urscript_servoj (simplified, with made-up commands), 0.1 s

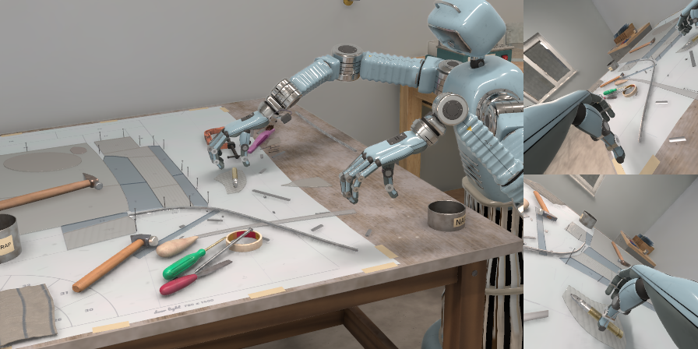R joints 106 51 -86 78 -122 55 -114, 779 -91 60, 0 0 -100, 100 0 0, 54, tips 16 53 129, 25 124 127, 6 124 127, -11 124 123, -27 126 107. L joints 15 69 44 117 71 -91 15, 500 425 142, 0 -1 -100, -100 0 0, 75, tips 16 -43 128, 24 -135 127, 7 -135 128, -11 -136 122, -28 -138 106. Torso joints 215. Camera 865 1934 762, -8 -94 -34, -99 10 -5
right: servoj([1.8514, 0.8852, -1.5052, 1.3662, -2.1322, 0.9618, -1.9893])
right: rq_move(127)
right: set_thumb([0.016, 0.053, 0.129])
right: set_index([0.025, 0.124, 0.127])
right: set_middle([0.006, 0.124, 0.127])
right: set_ring([-0.011, 0.124, 0.123])
right: set_little([-0.027, 0.126, 0.107])
left: servoj([0.2664, 1.2064, 0.7596, 2.0480, 1.2435, -1.5909, 0.2615])
left: rq_move(78)
left: set_thumb([0.016, -0.043, 0.128])
left: set_index([0.024, -0.135, 0.127])
left: set_middle([0.007, -0.135, 0.128])
left: set_ring([-0.011, -0.136, 0.122])
left: set_little([-0.028, -0.138, 0.106])
set_torso([0.215])

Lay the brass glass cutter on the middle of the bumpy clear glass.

right: servoj([1.9031, 0.9382, -1.4852, 1.4493, -2.0931, 1.0272, -1.9906])
right: rq_move(114)
right: set_thumb([0.016, 0.051, 0.128])
right: set_index([0.025, 0.127, 0.127])
right: set_middle([0.006, 0.127, 0.127])
right: set_ring([-0.011, 0.127, 0.123])
right: set_little([-0.028, 0.130, 0.106])
left: rq_move(79)
left: set_thumb([0.016, -0.043, 0.127])
